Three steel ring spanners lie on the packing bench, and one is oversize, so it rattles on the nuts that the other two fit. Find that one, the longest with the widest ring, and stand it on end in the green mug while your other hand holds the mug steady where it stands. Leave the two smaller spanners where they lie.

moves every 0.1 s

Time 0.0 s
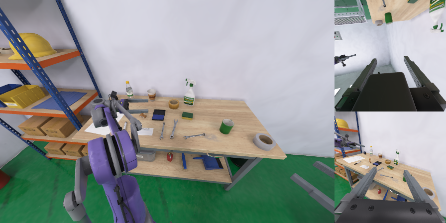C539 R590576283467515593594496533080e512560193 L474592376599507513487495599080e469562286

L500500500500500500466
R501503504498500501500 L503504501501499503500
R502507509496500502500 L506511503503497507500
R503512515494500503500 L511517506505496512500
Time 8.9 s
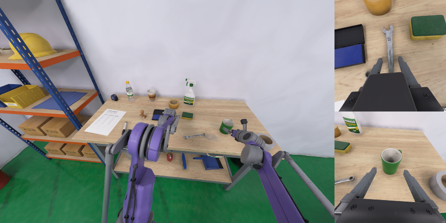C539 R610647380515557581598500482080e556579242 L512669423512582556598500479046e487569300

L500506500
L501506500
L500500500
hold
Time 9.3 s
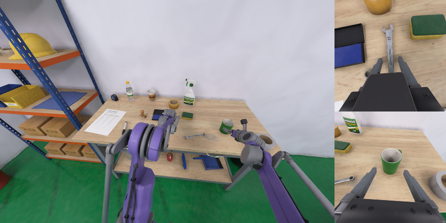C539 R610647380515557581598500482080e556579242 L512670423512582556598500479046e487569301

hold
hold
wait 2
L500500500500500500460
L501500500500500500460
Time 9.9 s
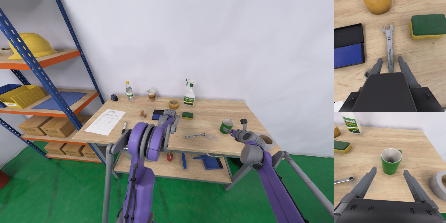C539 R610646380515557581598500482080e556579242 L512670423512582556598500479046e487569301

L501500500500500500460
L500500500500500500468
hold
hold
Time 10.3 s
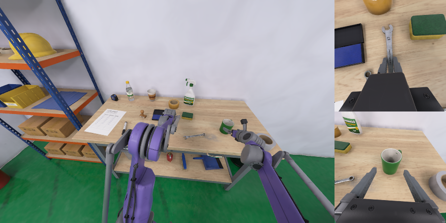C539 R610647380515557581598500482080e556579242 L512670423512582556598500479016e487569301

hold
L500496500
L500490500
L500481500
L500475500
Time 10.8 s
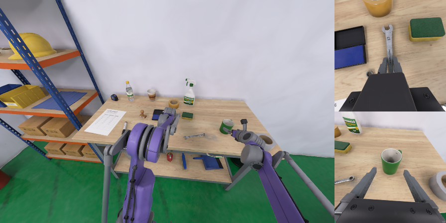C539 R610647380515557581598500482080e556579242 L512666423512582556598500479016e486568299

L500482500
L500493500
hold
hold
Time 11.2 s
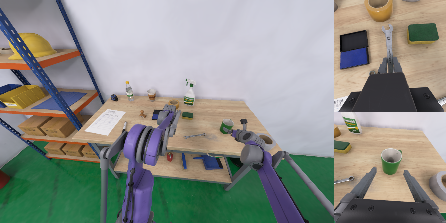C539 R610647380515557581598500482080e556579242 L512661423512582556598500479016e486567296

R503509511 L504494498498497496500
R506518522 L510487497496494492500
R506522528 L515483496495492489500
R505520527 L519480495493491487500
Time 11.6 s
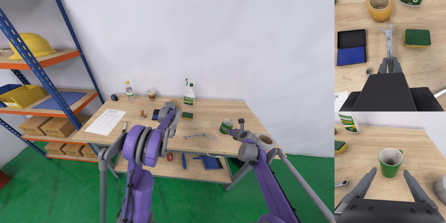C539 R612653388515557581598500482080e559586249 L516656422516583553599490487016e485566295

R504517523 L521478494492491486500
R504514519 L523477493492491486500
R503511516 L525477493492491486500
R503510514 L526477493492491486500
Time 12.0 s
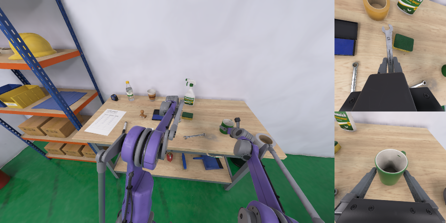C539 R614659397515557581598500482080e561596256 L525647419526585545595469503016e485566294

R502508511 L527477492491491487500
R502506508500501500460 L528477492490491487500
R501503504500501500460 L530477492490491487500
R500501501500500500460 L531478492489492487500
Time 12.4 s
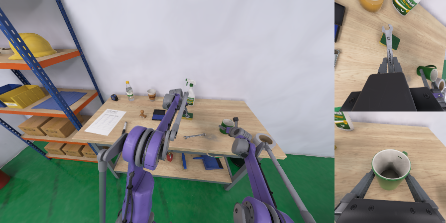C539 R615662400515557580598500481078e562601259 L537637416537585537586454521016e486566294

R500500500500500500460 L532478491489492487500
R500500500500500500490 L532478491489492487500
R500500500500500500490 L533479491488493488500
R500500500500500500490 L533480492487493488500
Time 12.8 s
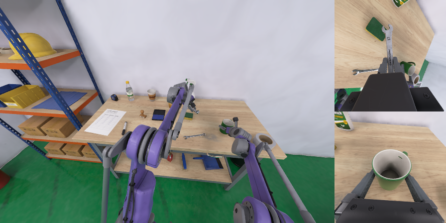C539 R615662401515557581598500481078e562601259 L551628412548583527573445539016e488568296

L533480492487493488500
L534481491487494489500
L534482491487494489500
L534483492486494489500
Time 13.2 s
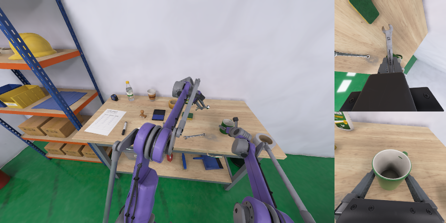C539 R614662400515557580598500481078e562601259 L566620408559579516559444557016e491570301

L533484492485494490500
L533485492485494491500
L532486492485495491500
L532487492485495491500
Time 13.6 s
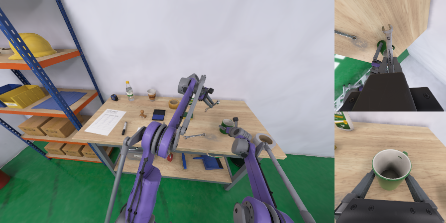C539 R614662400515557581598500481078e562600259 L580613405569573505547451574016e495575307

L531489493484495491500
L530491494484495491500
L528493494484496492500
L527494494484496493500
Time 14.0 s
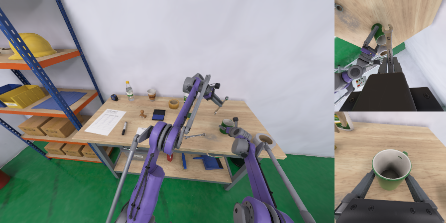C539 R614662400515557581598500481078e562600259 L593610402577563493536466587016e500582314

L526496494483496493500
L524497495483496493500
L522500496483497494500
L520502497483497494500
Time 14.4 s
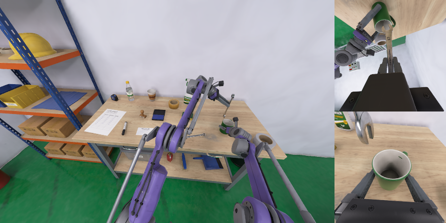C539 R614662400515557581598500481078e562600259 L603609400583553483529486595016e504590320

L516502498486497495500
L510502498490498497500
L505501499495499498500
hold
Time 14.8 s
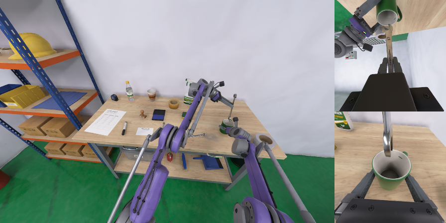C539 R614662400515557580598500481078e562600259 L608609399586546478525500597016e506595323

hold
hold
L498512501
L496525501
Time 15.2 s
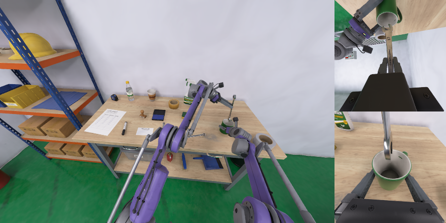C539 R614662400515557580598500481078e562600259 L608613399586545478525500597016e506594322

L494535501
L493539501
L493538502
L494533502
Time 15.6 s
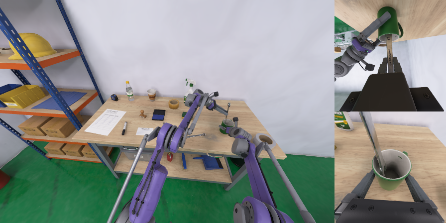C539 R614662400515557580598500481078e562600259 L605629400587545478525500597016e504591321

L495526501
L497518500
L499509500
hold
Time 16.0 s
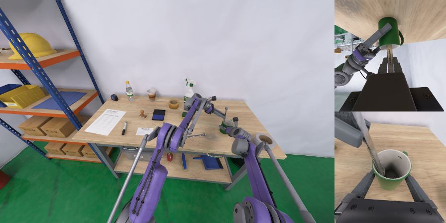C539 R614662400515557580598500481078e562600259 L604635400587545478525500597016e504592321

hold
hold
L499501500
L500503500499500501500
L500505499
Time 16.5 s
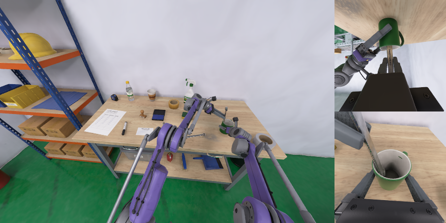C539 R614662400515557581598500481078e562600259 L604636400586545478525500597016e504592322

L500506499
L500506500
L500506500
L500506500
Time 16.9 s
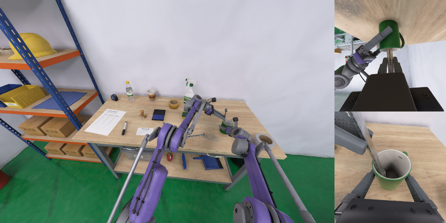C539 R615662401516557581598500481078e562601259 L605638400587545478525500597016e505593322

L500500500
hold
hold
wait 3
L499500500500500500511
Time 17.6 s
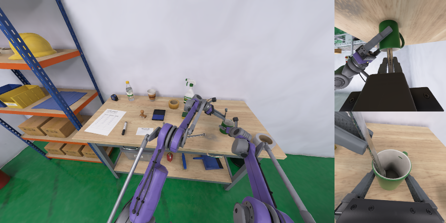C539 R614662400515557580598500481078e562600259 L605638400586545477525500597016e505593322

hold
hold
hold
L500500500500500501522
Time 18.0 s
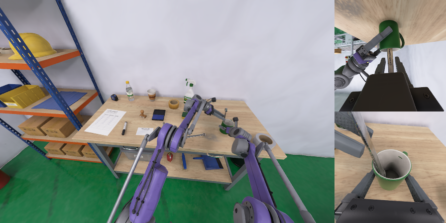C539 R615662400515557580598500481078e562600259 L604638400586545478525500597027e505592322

hold
hold
hold
hold
L497499501
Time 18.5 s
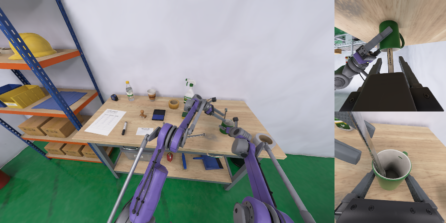C539 R615662400515557580598500481078e562601259 L604638400586546478525501597049e505592322

L492496502
L485492504
R500500500500500500510 L478487506
L470482508
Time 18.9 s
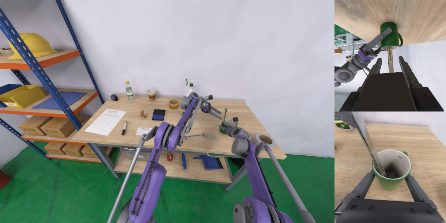C539 R614662400515557580598500481079e562600259 L597634402586546478525501597049e502591321

L466478509
L465473509
L466470509
R499498497 L470470508
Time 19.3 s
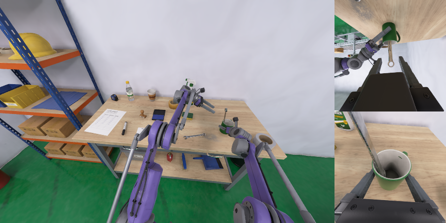C539 R614662400515557581598500481080e562601259 L582622406586546478525501597049e496587321

R498495493 L476473506
R498490487 L483479504
R497486480 L489485502
R495482473
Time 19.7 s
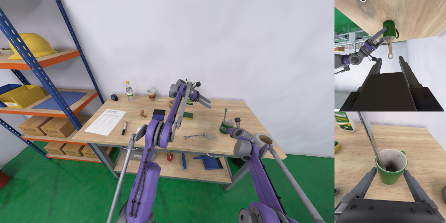C539 R613657394515557581598500481080e560594255 L575614407586546478525501597049e493586321

R494478470 L499498500
R494475469
R495475471
R496478478
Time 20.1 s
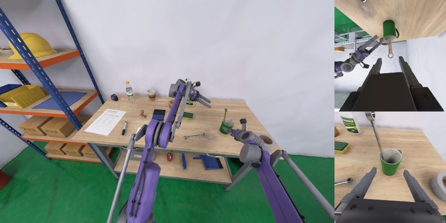C539 R611646381516557581598500481080e557581244 L576614407586546478525501597049e493586322

R497484486
R498492493
hold
hold
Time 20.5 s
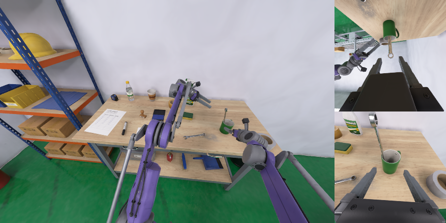C539 R610643378515557580598500481080e555577240 L576614407586546478525501597049e493586321

hold
hold
hold
hold
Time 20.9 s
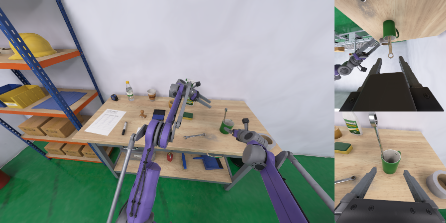C539 R610643378515557580598500481080e555577240 L576614407586546478525501597049e493586321

hold
hold
hold
hold
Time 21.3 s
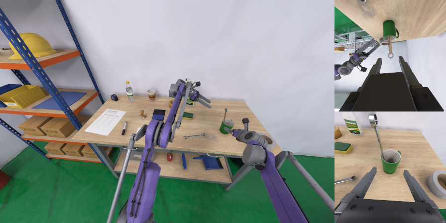C539 R610643378515557580598500481080e555577240 L576614407586546478525501597049e493586321

done
